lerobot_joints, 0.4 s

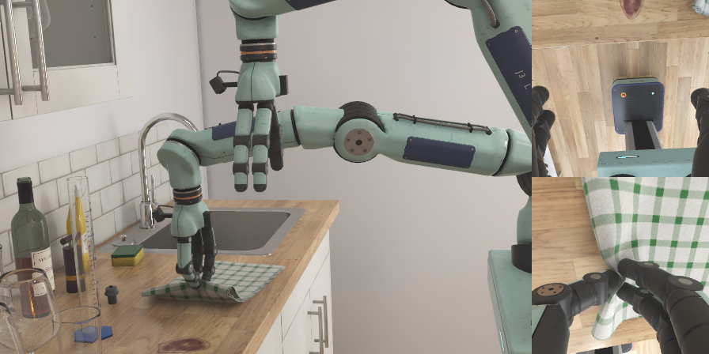R joints -21 78 -38 31 -19 96 77, 791 -118 971, 0 -13 -99, -14 -98 13, 0, tips 0 -12 177, 15 6 178, -15 6 179. L joints -28 23 -9 83 -46 98 83, 565 139 1253, 0 0 -100, 0 -100 0, 152, tips 0 92 177, 15 -91 178, -15 -91 178. Torso joints 576. Camera 280 1254 1451, 24 -95 -18, -97 -24 -5
{"right_j1.pos": -21.2, "right_j2.pos": 77.5, "right_j3.pos": -38.4, "right_j4.pos": 31.5, "right_j5.pos": -18.6, "right_j6.pos": 95.8, "right_j7.pos": 76.5, "right_grip.pos": 0, "right_thumb_x.pos": 0.0, "right_thumb_y.pos": -12.0, "right_thumb_z.pos": 176.9, "right_index_x.pos": 15.2, "right_index_y.pos": 5.9, "right_index_z.pos": 178.5, "right_middle_x.pos": -15.2, "right_middle_y.pos": 5.8, "right_middle_z.pos": 178.7, "left_j1.pos": -27.9, "left_j2.pos": 23.1, "left_j3.pos": -8.9, "left_j4.pos": 82.6, "left_j5.pos": -45.5, "left_j6.pos": 98.2, "left_j7.pos": 82.7, "left_grip.pos": 100, "left_thumb_x.pos": 0.0, "left_thumb_y.pos": 92.0, "left_thumb_z.pos": 176.6, "left_index_x.pos": 15.2, "left_index_y.pos": -90.6, "left_index_z.pos": 178.0, "left_middle_x.pos": -15.2, "left_middle_y.pos": -90.6, "left_middle_z.pos": 178.0, "t1.pos": 576.1}

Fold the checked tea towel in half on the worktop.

{"right_j1.pos": -20.2, "right_j2.pos": 70.2, "right_j3.pos": -35.7, "right_j4.pos": 39.4, "right_j5.pos": -15.1, "right_j6.pos": 91.5, "right_j7.pos": 73.8, "right_grip.pos": 0, "right_thumb_x.pos": 0.0, "right_thumb_y.pos": -3.2, "right_thumb_z.pos": 173.5, "right_index_x.pos": 15.2, "right_index_y.pos": -0.9, "right_index_z.pos": 175.8, "right_middle_x.pos": -15.2, "right_middle_y.pos": -2.1, "right_middle_z.pos": 175.3, "left_j1.pos": -27.8, "left_j2.pos": 23.2, "left_j3.pos": -8.9, "left_j4.pos": 82.5, "left_j5.pos": -45.5, "left_j6.pos": 98.1, "left_j7.pos": 82.6, "left_grip.pos": 100, "left_thumb_x.pos": 0.0, "left_thumb_y.pos": 92.1, "left_thumb_z.pos": 176.5, "left_index_x.pos": 15.2, "left_index_y.pos": -90.6, "left_index_z.pos": 178.0, "left_middle_x.pos": -15.2, "left_middle_y.pos": -90.6, "left_middle_z.pos": 178.0, "t1.pos": 576.3}
